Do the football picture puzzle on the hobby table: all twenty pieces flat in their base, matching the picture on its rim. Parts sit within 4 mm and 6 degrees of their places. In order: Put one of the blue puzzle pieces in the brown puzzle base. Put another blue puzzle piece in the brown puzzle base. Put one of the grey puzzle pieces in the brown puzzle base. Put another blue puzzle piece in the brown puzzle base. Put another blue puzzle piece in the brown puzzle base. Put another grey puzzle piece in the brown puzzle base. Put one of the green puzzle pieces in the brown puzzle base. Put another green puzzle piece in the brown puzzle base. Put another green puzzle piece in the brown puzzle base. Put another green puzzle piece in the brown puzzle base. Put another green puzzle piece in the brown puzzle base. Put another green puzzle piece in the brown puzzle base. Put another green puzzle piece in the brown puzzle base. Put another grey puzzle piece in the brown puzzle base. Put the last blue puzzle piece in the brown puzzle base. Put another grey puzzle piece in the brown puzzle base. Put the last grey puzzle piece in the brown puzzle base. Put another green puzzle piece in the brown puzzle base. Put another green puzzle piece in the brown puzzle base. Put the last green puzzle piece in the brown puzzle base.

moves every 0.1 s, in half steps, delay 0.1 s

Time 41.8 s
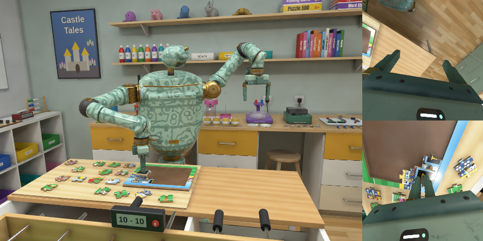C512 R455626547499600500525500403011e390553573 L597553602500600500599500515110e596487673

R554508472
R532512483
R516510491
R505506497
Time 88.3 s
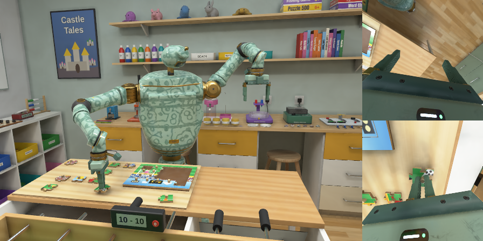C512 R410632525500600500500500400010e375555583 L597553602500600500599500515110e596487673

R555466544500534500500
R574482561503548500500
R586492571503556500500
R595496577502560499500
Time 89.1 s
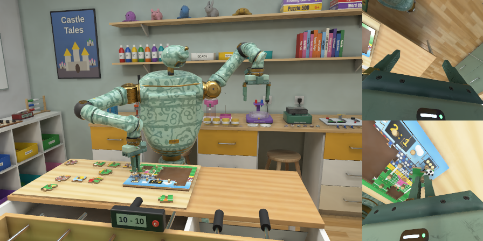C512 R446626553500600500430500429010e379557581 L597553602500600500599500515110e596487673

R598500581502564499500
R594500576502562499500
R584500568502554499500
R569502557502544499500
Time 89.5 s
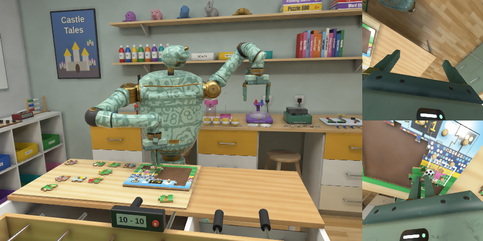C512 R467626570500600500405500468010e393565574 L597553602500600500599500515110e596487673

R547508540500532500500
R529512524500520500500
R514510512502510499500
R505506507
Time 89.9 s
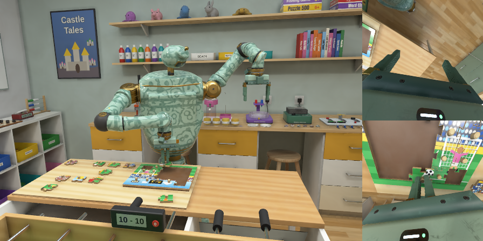C512 R477628578500600500401500489010e405571572 L597553602500600500599500515110e596487673

R501502502499502498500
hold
R500500500
hold
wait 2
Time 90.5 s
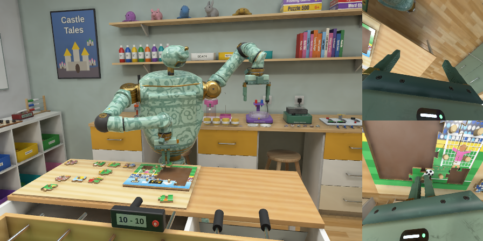C512 R477629578500600500400500491010e405572573 L597553602500600500599500515110e596487673

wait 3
R500508500
R500518500
R500524500500498500500
R498522501
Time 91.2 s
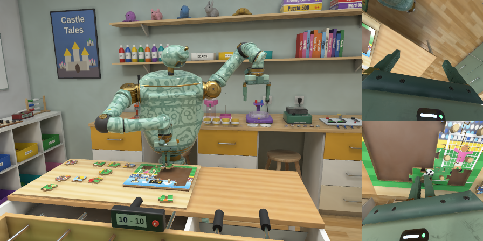C512 R477632578500600500400500490010e405573573 L597553602500600500599500515110e596487673

R500518500
R500514500
R498508501
hold
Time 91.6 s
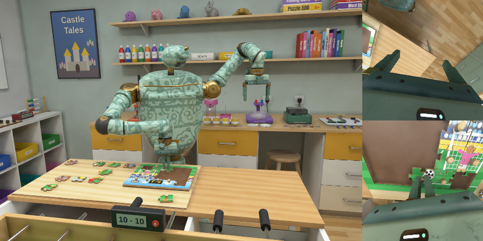C512 R477635578500600500401500490010e405575574 L597553602500600500599500515110e596487673

hold
R498502501500500500524
hold
hold
hold
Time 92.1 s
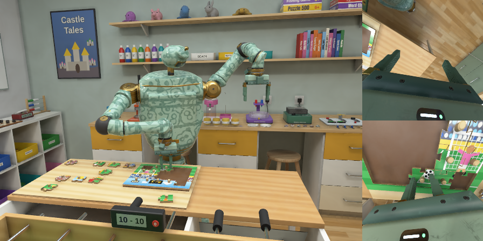C512 R477636578500600500401500490034e405575574 L597553602500600500599500515110e596487673

R500490500
R500476500
R491468501
R472468502
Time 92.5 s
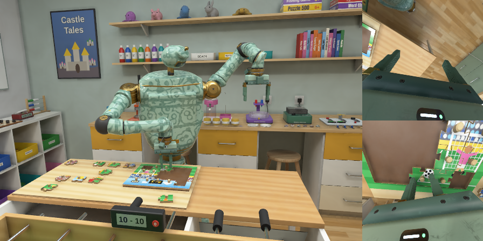C512 R477633578500600500401500490034e405574574 L597553602500600500599500515110e596487673

R447474501
R422484500
R404492499
R391498498
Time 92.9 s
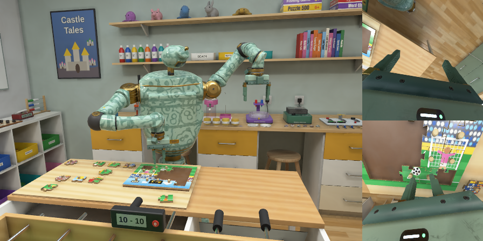C512 R466628578501600500401501490034e393570576 L597553602500600500599500515110e596487673

R385500500
R385500500
R387500498500500503500
R385500500
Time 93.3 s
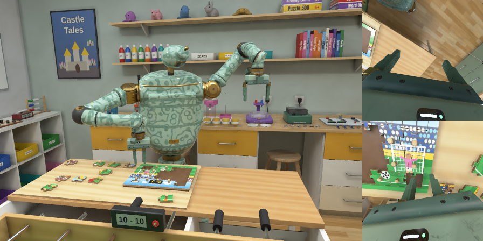C512 R441628578501600500401501490034e370564591 L597553602500600500599500515110e596487673

R385500500
R385500500
R392500499
R407502499
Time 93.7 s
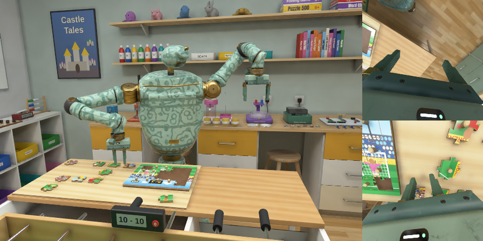C512 R416628578500600500401500490034e354555611 L597553602500600500599500515110e596487673

R431506499
R456512499
R476512500
R488508501
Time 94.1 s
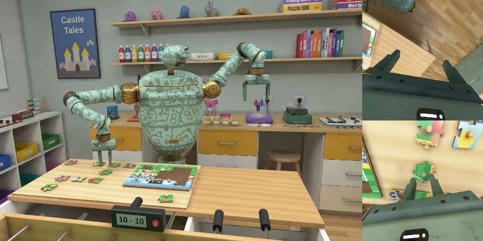C512 R400629578500600500401500490034e349549623 L597553602500600500599500515110e596487673

R496504501
R500502500
hold
hold
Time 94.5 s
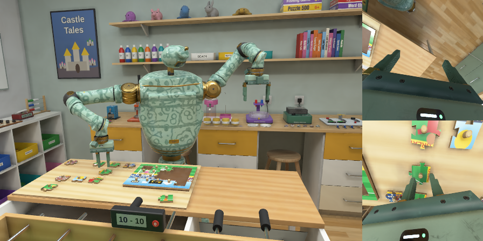C512 R398631578500600500401500490034e349549624 L597553602500600500599500515110e596487673

hold
hold
R506514501
R508528501
R506528501
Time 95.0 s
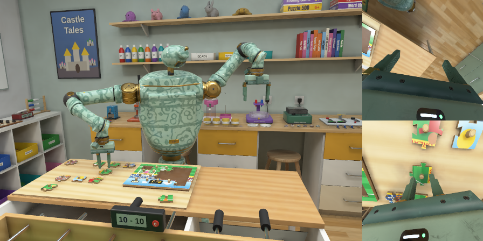C512 R399633578500600500401500490034e349550623 L597553602500600500599500515110e596487673

R501520502
R500510500
hold
hold
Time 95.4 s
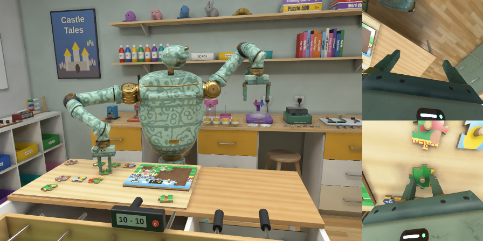C512 R399637578500600500401500490034e350552621 L597553602500600500599500515110e596487673

R500500503500500500466
hold
hold
R500498500
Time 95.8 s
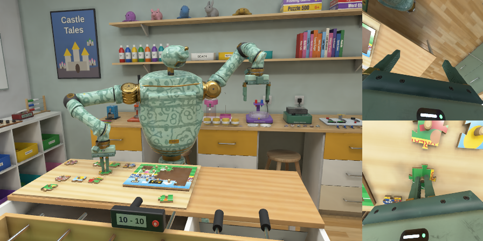C512 R399637578500600500401500490010e350552621 L597553602500600500599500515110e596487673

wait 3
R500486500
R503470500500498500500
R517460500500490500500
R537456494500478500500
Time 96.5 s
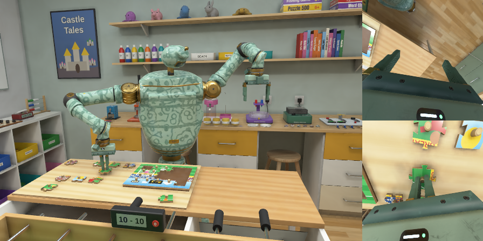C512 R400634578500600500401500489010e350551622 L597553602500600500599500515110e596487673

R562466491500464500500
R583482486500452500500e529522429
R599492485500442500500
R607496482500436500500
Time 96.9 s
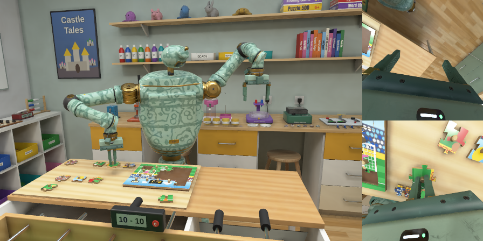C512 R413627576500600500407500464010e353553613 L597553602500600500599500515110e596487673

R608500483500436500500
R611500484499436498500
R611498484499436498500
R609498482499434498500
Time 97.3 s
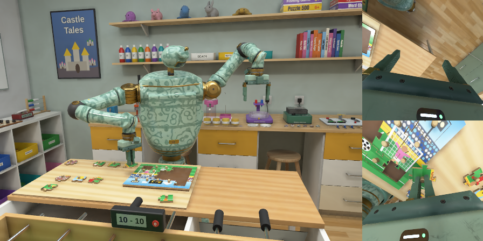C512 R436626571499600500435500424010e368559591 L597553602500600500599500515110e596487673

R608498483502436499500
R606498485502438499500
R593500486499444498500
R576502491499454498500
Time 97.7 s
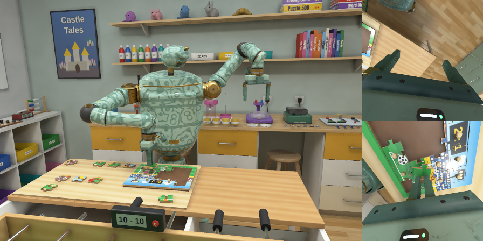C512 R461626567499600501480501402010e390560575 L597553602500600500599500515110e596487673

R553508492499468498500
R533512494499482498500
R516510499499492498500
R506506501499496498500
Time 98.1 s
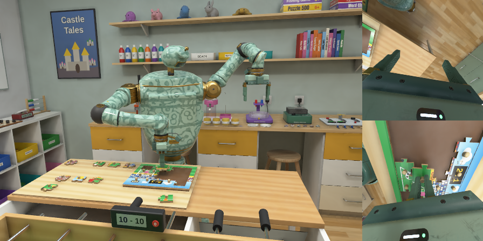C512 R474628565499600500506500400010e403560570 L597553602500600500599500515110e596487673

hold
hold
hold
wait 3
R499510498
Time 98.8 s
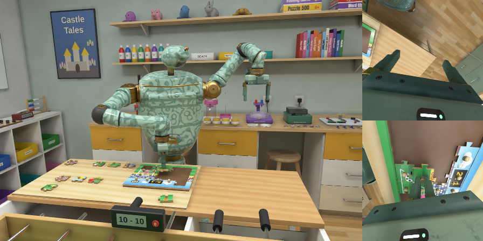C512 R474629565500600500508500400010e403561570 L597553602500600500599500515110e596487673

R499520498500502500500
R498522501
R498520501500500500500
R500518500
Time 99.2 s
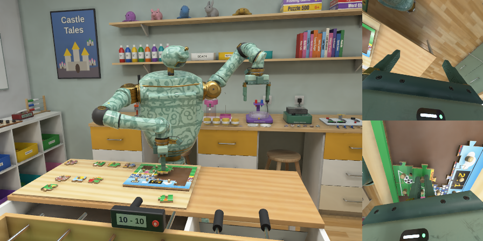C512 R474633565500600500507500400010e403563570 L597553602500600500599500515110e596487673

R501514502
R501508502
hold
hold
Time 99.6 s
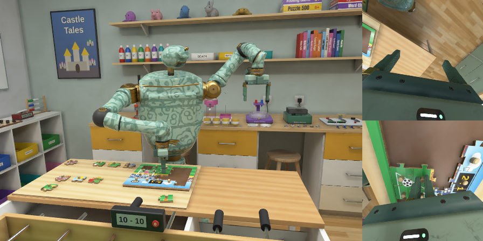C512 R474636565500600500508500400010e404565570 L597553602500600500599500515110e596487673

R500500500500500500524
hold
hold
hold
